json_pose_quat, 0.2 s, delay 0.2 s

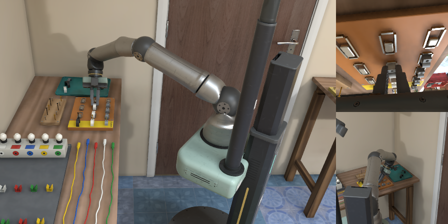R 648 56 37, -35 46 -82, -80 -60 0, 13. Base. Camera -283 1067 866, 40 -75 -53, -85 -52 8
{"arm": {"position": [0.648, 0.056, 0.037], "rotation": [0.134, -0.853, 0.427, 0.270], "gripper": 0.013}, "base": [0.000, 0.000, 0.000]}

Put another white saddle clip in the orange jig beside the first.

{"arm": {"position": [0.649, 0.056, 0.036], "rotation": [0.134, -0.853, 0.427, 0.269], "gripper": 0.028}}
